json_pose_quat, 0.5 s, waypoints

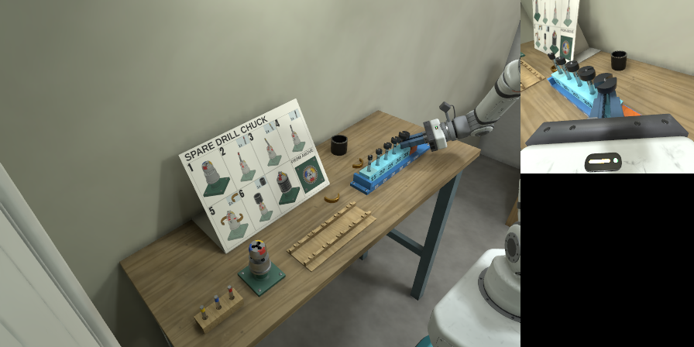R 537 -219 975, 71 60 -37, 65 -76 1, 9. Base. Camera 3 753 1690, 65 -45 -61, -63 -77 -9
{"arm": {"position": [0.537, -0.219, 0.975], "rotation": [0.189, -0.776, -0.289, -0.527], "gripper": 0.009}, "base": [0.000, 0.000, 0.000]}

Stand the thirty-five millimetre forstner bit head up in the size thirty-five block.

{"arm": {"position": [0.537, -0.218, 0.975], "gripper": 0.020}}
